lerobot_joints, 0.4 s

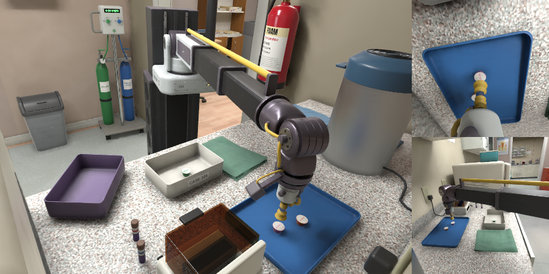R joints 4 90 245 204 0 -90 64, 977 -60 946, 0 0 -100, -92 -38 0, 40. Torso joints 632. Camera 1282 -374 1350, -80 34 -49, 36 93 6
{"j1.pos": 3.8, "j2.pos": 90.4, "j3.pos": 244.8, "j4.pos": 203.9, "j5.pos": 0.2, "j6.pos": -90.3, "j7.pos": 63.6, "grip.pos": 100, "t1.pos": 632.3}

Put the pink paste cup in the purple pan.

{"j1.pos": 3.8, "j2.pos": 89.8, "j3.pos": 244.6, "j4.pos": 203.8, "j5.pos": 0.1, "j6.pos": -89.6, "j7.pos": 63.6, "grip.pos": 100, "t1.pos": 632.3}
